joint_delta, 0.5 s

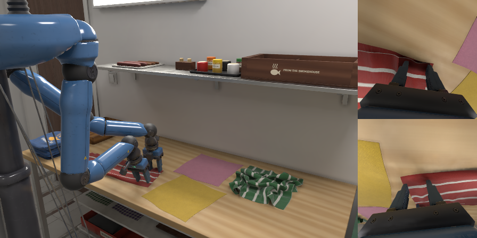R joints -6 -19 116 -3 -77 -3, 391 -192 26, 34 -1 -94, -15 99 -6, 46. L joints -43 39 41 -6 -74 -127, 525 -164 17, 14 0 -99, 16 -99 2, 46. Torso joints 747. Base. Camera -562 -1021 724, 80 52 -30, 54 -84 -2

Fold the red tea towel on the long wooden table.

R503524487507450495500 L514511492527471478501 B500500500
